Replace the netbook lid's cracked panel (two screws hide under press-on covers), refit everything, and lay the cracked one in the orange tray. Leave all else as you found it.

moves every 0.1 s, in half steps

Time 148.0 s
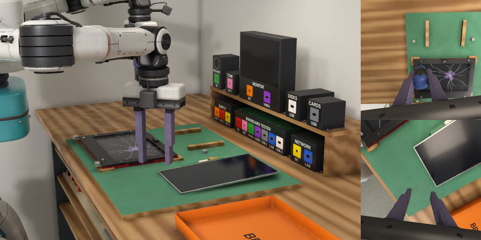C515 R487601544500600500596500471050e447528480 L470577660500600500541500409031e414518709

L498500501500612500500
L501502502500612500500
L501500502500612500500
L500500503500614500500
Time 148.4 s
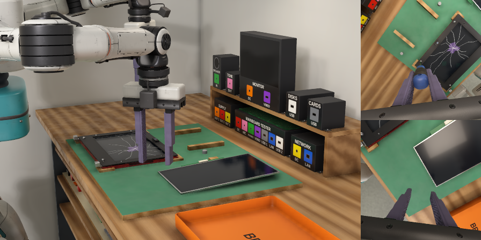C515 R487601544500600500596500471050e447528480 L470577661500600500458500409031e414521709

L500500500500614500500
L500500500500612500500e500502500
L501500502500612500500
L501498502500614500500
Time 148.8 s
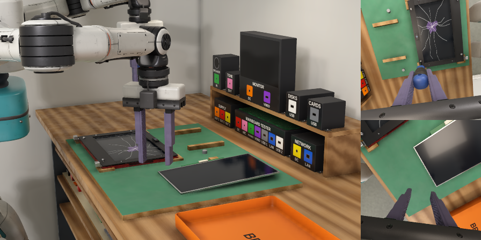C515 R487601544500600500596500471050e447528480 L471577661500600500403500474031e414522709

L503500500500614500500
L503500500500612500500
L502500499501612502500
L502500499501614502500
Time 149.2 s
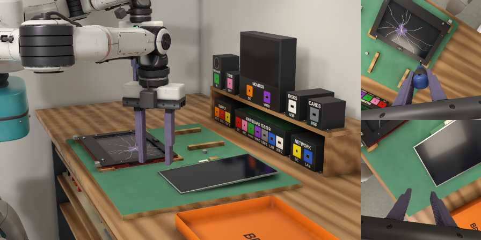C515 R487601544500600500596500471050e447528480 L471577661500600500418500557031e415524709

L502500499500614500500
L500502500500604500500e498500501
L500508500500564500500
L500512500500514500500
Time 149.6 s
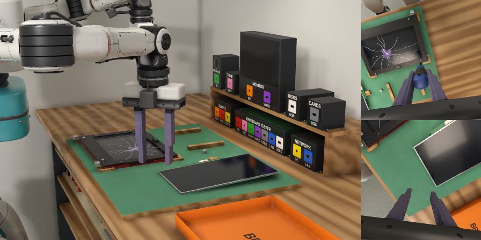C515 R487601544500600500596500471050e447528480 L471578661500600500475500597031e415525709

L500510500500456500500
L498506501500408500500
L498506501500388500500
L498506501500386500500
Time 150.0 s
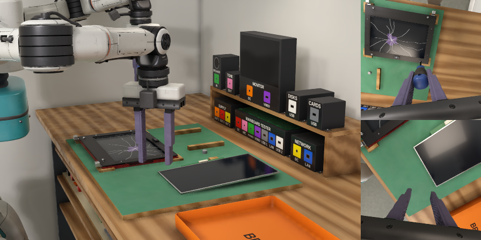C515 R486601544500600500596500471050e447528480 L471579661500600500428500569031e415525709

L498506501500386500500
L498506501500384500500
L498506501500384500500e496488501
L498506501500386500500
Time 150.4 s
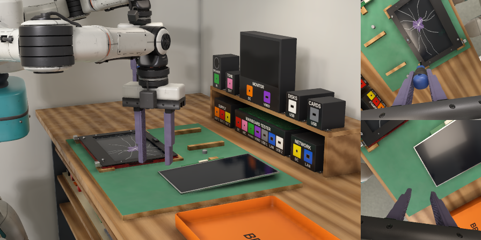C515 R486601544500600500596500471050e447528480 L471579661500600500401500489031e414523709

L498506501500384500500
L500506500500384500500
L499506498500386500500
L499506498500386500500
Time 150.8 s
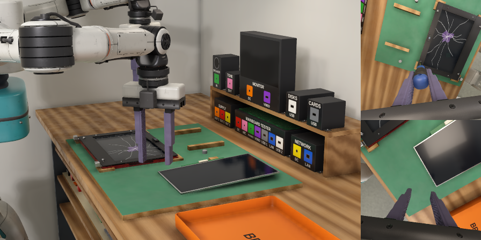C515 R486601544500600500596500471050e447528480 L470579661500600500444500417031e414522709

L500506500500384500500
L500506500500384500500
L500506500500384500500
L500506500500384500500e499486498
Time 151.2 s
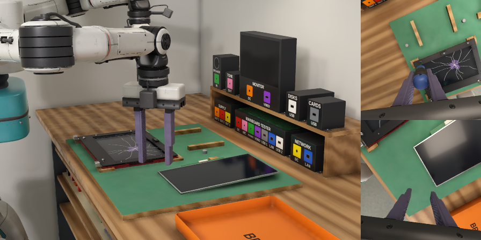C515 R486601544500600500596500471050e447528480 L470579660501600500527500404031e414521709

L502506499500386500500
L502506499501386502500
L502506499500384500500
L500506500500384500500
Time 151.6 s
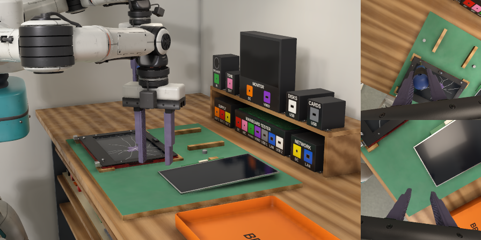C515 R487601544500600500596500471050e447528480 L471579660500600500591500459031e414518709

L501506502498384501500
L501506502498392501500
L500506500500434500500
L500506500500476500500
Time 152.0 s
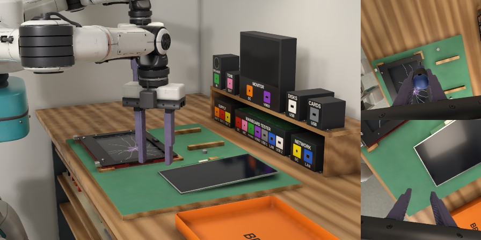C515 R486601544500600500596500471050e447528480 L471579660500600500596499528031e413516708

L500506500
hold
L500504500
L500496500
L500488500500508500500
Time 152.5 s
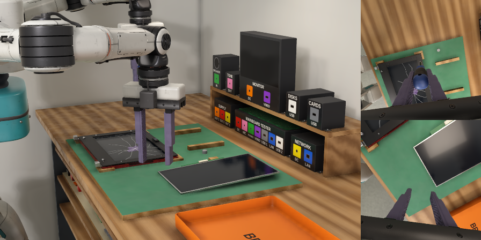C515 R487601544500600500596500471050e447528480 L471578660500600500596500529031e413516708

L499488498500548500500
L499494498500590500500e500500500
L498500501500608500500
L498500501500612500500
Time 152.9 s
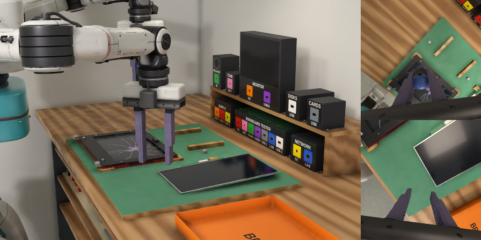C515 R487601544500600500596500471050e447528480 L471577660500600500593500463031e413517709

L497500500500614500500
L498500501500614500500
L500500503500612500500
L498500501500612500500
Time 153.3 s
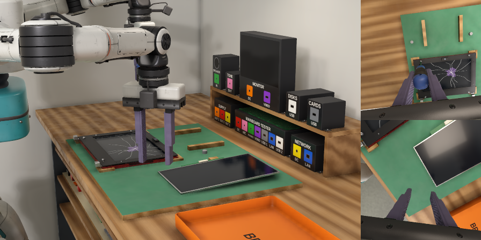C515 R487601544500600500596500471050e447528480 L470577660500600500532500405031e414519709

L500498500500612500500
L501500502500612500500e500500500
L501500502500614500500
L501500502500614500500
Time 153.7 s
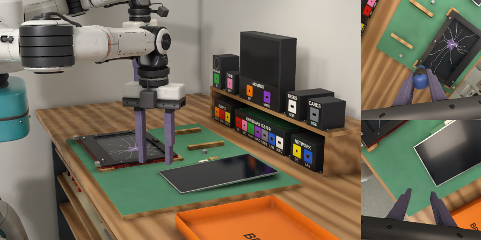C515 R487601544500600500596500471050e447528480 L470577661500600500448500415031e414520709

L500502500500612500500
L500500500500612500500
L501500502500614500500
L501500502500614500500
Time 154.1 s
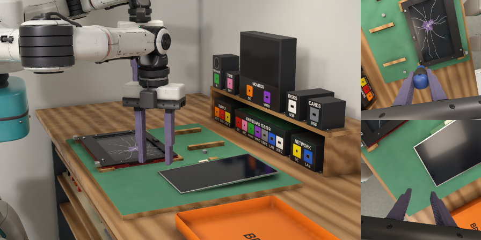C515 R487601544500600500596500471050e447528480 L471577661500600500401500485031e415523709

L501500502500612500500
L502498499500612500500
L502500499500614500500
L502502499500614500500e502500499
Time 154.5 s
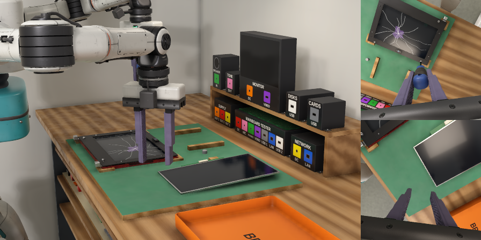C515 R487601544500600500596500471050e447528480 L471578661500600500425500566031e415525709

L502500499500612500500
L500500500500604500500
L500508500500564500500
L500514500502514499500
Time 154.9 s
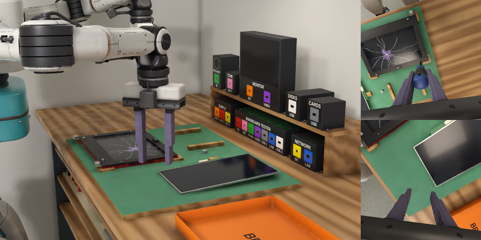C515 R487601544500600500596500471050e447528480 L471579661500600500475500597031e415526709

L500510500502456499500
L500506500500410500500
L498506501498390501500
L498506501500384500500
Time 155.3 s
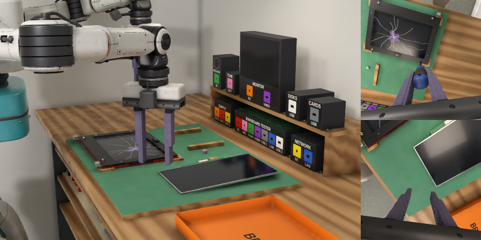C515 R487601544500600500596500471050e447528480 L471579661500600500421500561031e415526709

L498506501500384500500
L498506501500386500500e495494504
Re501504502 L498506501500386500500
L498506501500384500500
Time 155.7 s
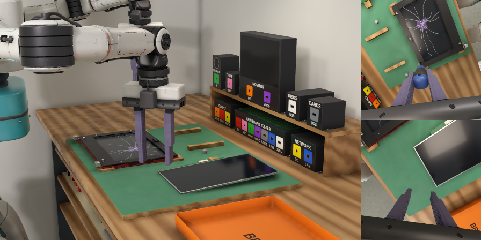C515 R486602544500600500596500471050e448528480 L471579661500600500402500479031e415524709

L498506501500384500500e496490501
L497506500500384500500
L499506498500384500500
L500506500500384500500
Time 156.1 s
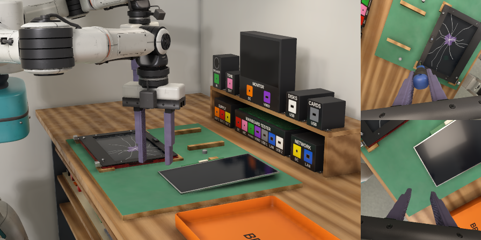C515 R486601544500600500596500471050e447529480 L470579661500600500453500412031e414522709

L500506500500386500500
L500506500500386500500
L500506500500384500500
L500506500500384500500
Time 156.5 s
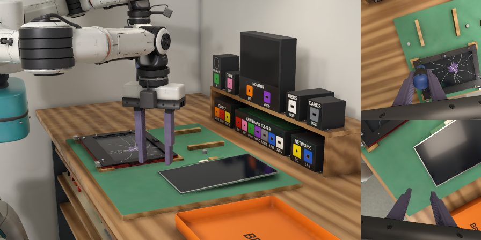C515 R486601544500600500596500471050e447529480 L470579660500600500537500407031e414521709

L502506499500384500500
L502506499501384502500e500486497
L502506499500386500500
L501506502500386500500
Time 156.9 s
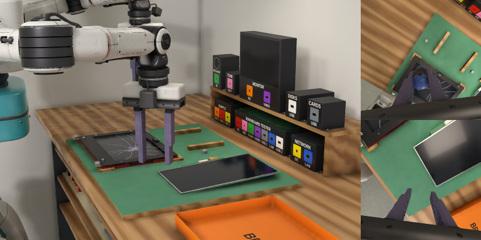C515 R486601544500600500596500471050e447528480 L471579660501600500595500468031e414519709

L501506502498384501500
L501506502500392500500
L500506500500432500500
hold
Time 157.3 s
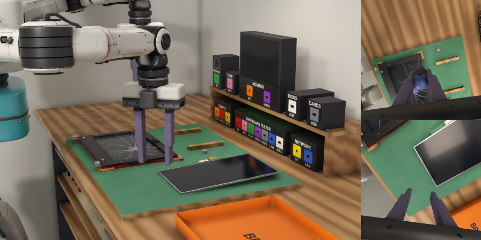C515 R486601544500600500596500471050e447528480 L471579660501600500596499529031e414517709

hold
hold
L500496500
L501488502500506500500
L500486500500546500500
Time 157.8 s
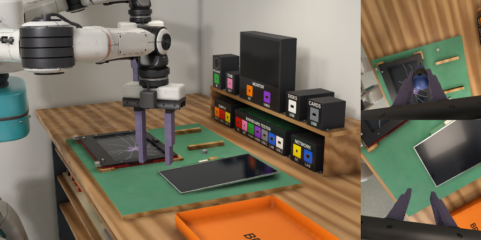C515 R487601544500600500596500471050e447528480 L471577660501600500597499523031e414517709

L499494498500590500500
L498500501501610502500
L498500501500612500500e501506502
L497500500500612500500
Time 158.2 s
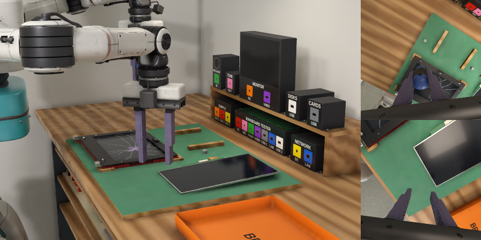C515 R487601544500600500596500471050e447528480 L471577660500600500583500444031e414519709

L498500501500614500500
L498500501500614500500
L500500503500612500500
L501500502500612500500
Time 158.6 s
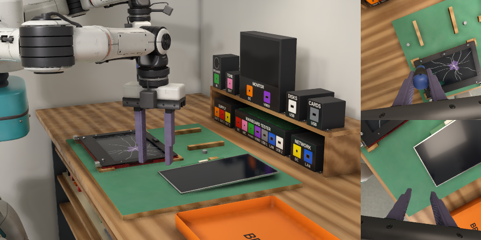C515 R487601544500600500596500471050e447528480 L470577661500600500510500401031e414521709

L500500500500612500500
L498500501500612500500
L500500503500614500500e498502501
L501500502500614500500
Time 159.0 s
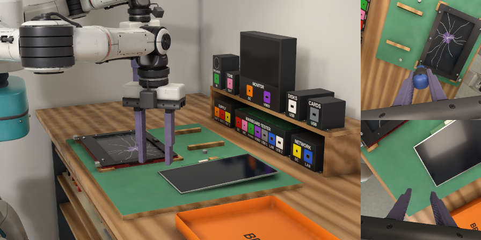C515 R487601544500600500596500471050e447528480 L470577661500600500430500428031e414522709

L501500502500612500500
L501500502500612500500
L503500500500612500500
L502500499500614500500
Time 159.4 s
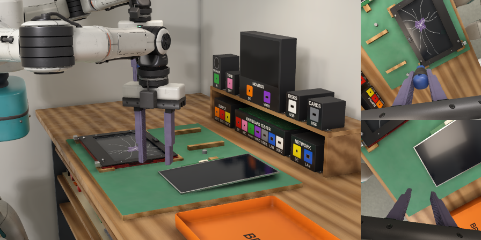C515 R487601544500600500596500471050e447528480 L471577661500600500400500506031e415524709

L500500500501614502500
L500500500500612500500
L502500499500612500500
L502500499500614500500e502500499
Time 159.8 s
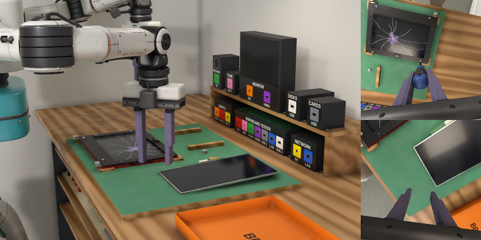C515 R487601544500600500596500471050e447528480 L471577661500600500440500580031e415526709

L502502499500606500500
L502508499500564500500
L499514498500514500500
L500510500500458500500
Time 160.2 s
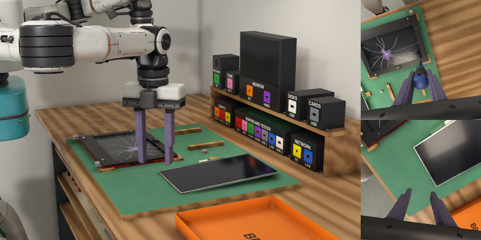C515 R487601544500600500596500471050e447528480 L471579661500600500470500595031e415527709

L498506501500416500500
L498506501500398500500
L498506501500392500500
L498506501500392500500
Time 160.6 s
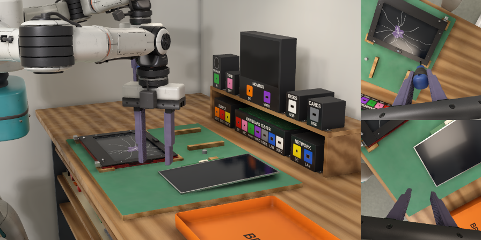C515 R486601544500600500596500471050e447528480 L471579661500600500412500548031e415526709

L498506501500392500500e497494503
L498506501500392500500
L498506501500392500500
L498506501500392500500
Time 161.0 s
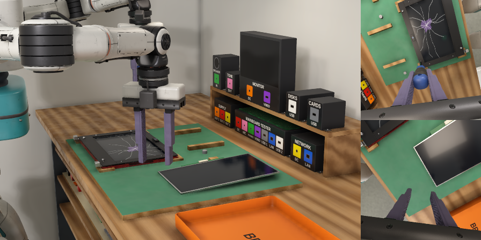C515 R486601544500600500596500471050e448528480 L471579661500600500405500469031e415525709

L498506501500392500500e496490501
L500506500500392500500
L500506500500392500500
L500506500500392500500
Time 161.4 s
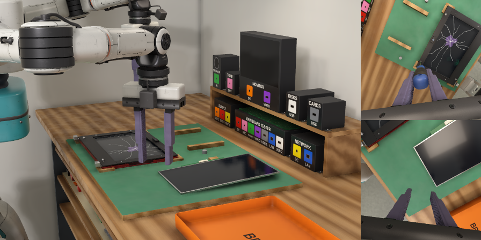C515 R486601544500600500596500471050e447529480 L471579661500600500457500410031e414523709

L500506500500392500500
L500506500500392500500
L500506500500394500500
L500506500500394500500
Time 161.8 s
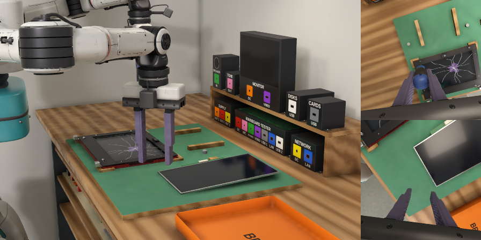C515 R486601544500600500596500471050e447528480 L471579660500600500535500406031e414522709

L500506500500392500500
L500506500500392500500
L500506500500400500500e499488498
L501506502500436500500
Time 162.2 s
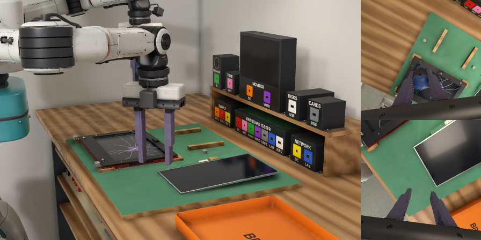C515 R486601544500600500596500471050e447529480 L471579660501600500589500455031e414520709

hold
hold
hold
R478498538500490500500 L500496500
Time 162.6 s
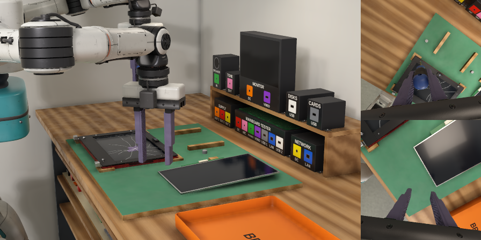C515 R486601545500600500596500472050e447529480 L471579660500600500591500459031e414520709

R455496574500480500500 L500486500
R446496584500478500500 L500476503
R446496584500478500500 L495474504500504500500
R446496584500478500500e549482566 L472482522500530500500
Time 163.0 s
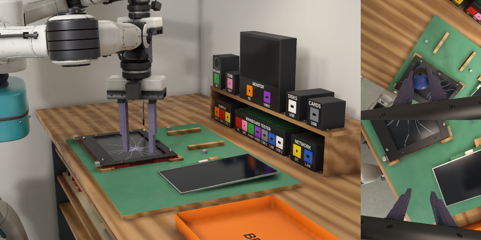C515 R474600564500600500599500489050e457527489 L470574661500600500589500455031e414518709

R446496584500478500500 L449492545500558500500
R445496586501478502500 L437496555498568501500
R446496584501478502500 L434496555500570503500
R448496583501478502500 L435494554501570502500
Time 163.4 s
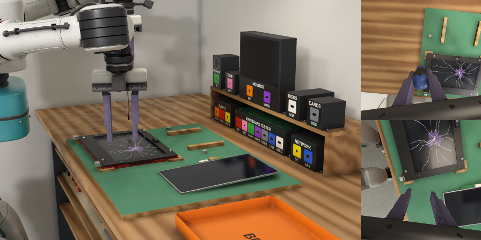C515 R463599583500600500600500506050e467524506 L456573673500600500555500416031e401520719

R446496584501476502500e532486594 L437494555501570502500
R446496584501476502500 L437494555501572502500
R448496583500478500500 L437494552498572501500
R448496583500478500500 L437494552498570501500
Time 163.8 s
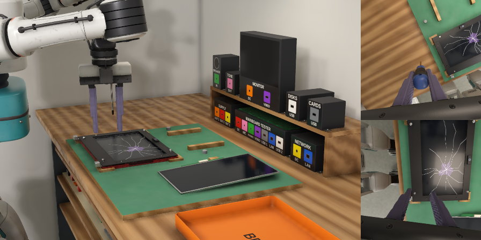C515 R451599601500600499597500524050e474521528 L442572685501600500503500400031e385524727

R448496583501478502500 L435494554501570502500
R446496584503478500500 L435496554501572502500
R451496577503480500500 L438494554501572502500
R470498548501488502500 L437494555501572502500
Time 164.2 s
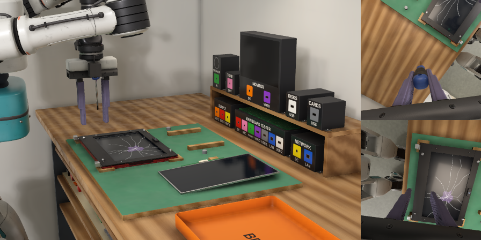C515 R440598619500600499592500539050e473521551 L428571698501600500450500413031e367527731

L440494550500566500500
L464496529500540500500
R502500499502500499500 L488500508500514503500
hold
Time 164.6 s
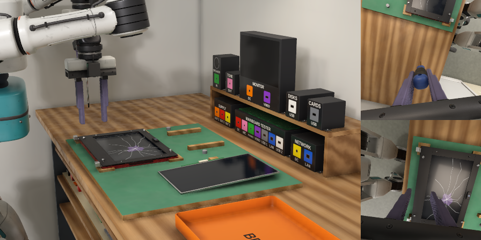C515 R440598619500600500592500539050e473521553 L421570703500600500430500428031e356529731

L503500500
hold
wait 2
R502498499
hold
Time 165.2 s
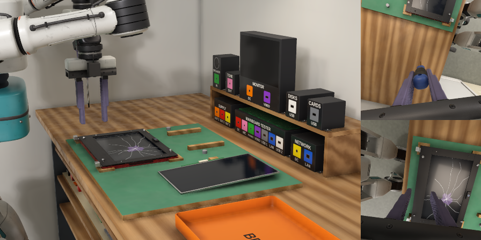C515 R440598619500600500592500539050e473521553 L421570703500600500430500428031e357529731

hold
hold
R502526496
R502550493
R502556493e503522500
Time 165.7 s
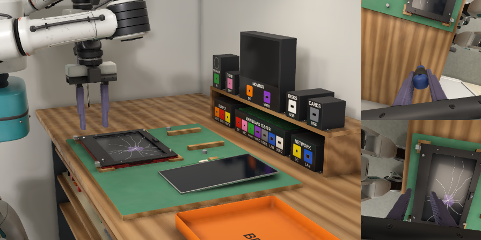C515 R440603618500600500592500539050e474524552 L421570703500600500430500428031e357529731

R503554495
R502550496
R500544497
R500534500
